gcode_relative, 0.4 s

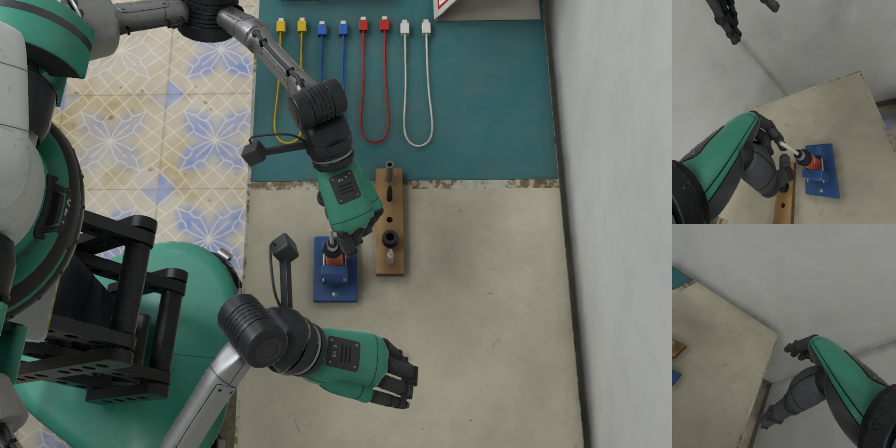R 540 -181 276, 0 0 -100, 100 0 0, 96, tips 15 -12 123, 21 106 124, 4 106 125, -13 107 122, -28 104 102. L 493 39 140, -2 -8 -100, -51 86 -6, 0, tips 17 -34 106, 19 -54 109, 7 -44 65, -10 -42 58, -22 -41 52. Camera 578 -421 1347, -7 37 -93, 99 10 -4

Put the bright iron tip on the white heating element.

T1 G91 G1 X0.1 Y0.0 Z0.0
T2 G91 G1 X44.3 Y10.4 Z-19.9 A1.5 B-0.6 C-6.1 S11.9
T2 M100 (thumb) 1.0 4.6 -0.1
T2 M100 (index) -1.6 -9.9 -1.2
T2 M100 (middle) 0.0 0.6 7.4
T2 M100 (ring) 0.0 2.8 5.6
T2 M100 (little) 0.1 1.6 4.6
